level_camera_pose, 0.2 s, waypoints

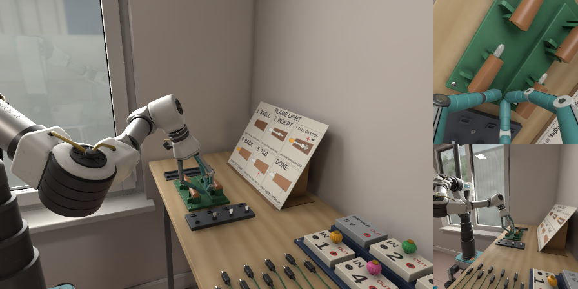R -30 439 833, 36 92 17, 83 -40 38, 4, tips 0 -13 200, 5 2 198, -5 2 198. Base. Camera 492, 0 33 95, 100 0 0
R492610458536592517583460538004t500500500i500500500m500500500 B500500500

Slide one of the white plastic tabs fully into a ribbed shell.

R492610458537591517582459539000i496499498m503500499
